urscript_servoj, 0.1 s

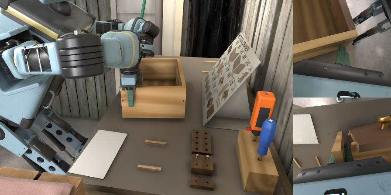R joints 140 38 -108 125 98 -77 82, 408 -143 102, 1 -1 -100, -3 100 -1, 15. L joints 89 65 -56 117 115 -86 111, 395 232 100, -27 -54 -80, -89 45 0, 0. Torso joints 345. Base. Camera 529 -964 551, -7 88 -46, 100 8 0
servoj([2.4416, 0.6707, -1.8845, 2.1845, 1.7056, -1.3438, 1.4275]) # right
rq_move(221) # right
servoj([1.5484, 1.1421, -0.9777, 2.0340, 1.9996, -1.4936, 1.9356]) # left
rq_move(255) # left
set_torso([0.345])
set_base([0.000, 0.000, 0.0000])

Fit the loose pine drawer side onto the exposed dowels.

servoj([2.4385, 0.6606, -1.8839, 2.1823, 1.6980, -1.3405, 1.4370]) # right
rq_move(255) # right
